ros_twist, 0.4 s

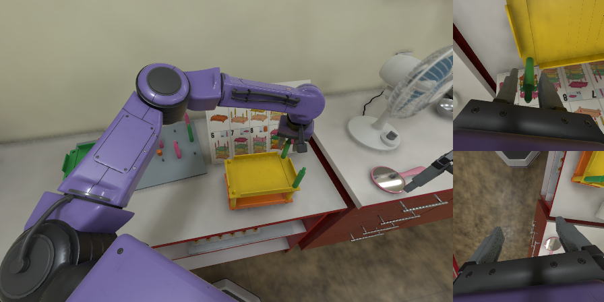R 401 -234 372, 0 0 -100, 56 83 0, 94. L 602 45 181, 17 3 -98, -21 98 0, 38. Base. Head 27 51. Camera 118 34 690, 56 28 -78, 45 -89 0

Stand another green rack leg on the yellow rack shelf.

right_twist: {linear: {x: 0.000, y: 0.000, z: 0.000}, angular: {x: 0.00, y: 0.00, z: 0.00}}
right_gripper: {position: 0.094}
left_twist: {linear: {x: -0.011, y: 0.076, z: 0.168}, angular: {x: 0.00, y: 0.00, z: 0.00}}
left_gripper: {position: 0.038}
cmd_vel: {linear: {x: 0.000, y: 0.000}, angular: {z: 0.000}}
head: {pan: 0.00, tilt: 0.00}
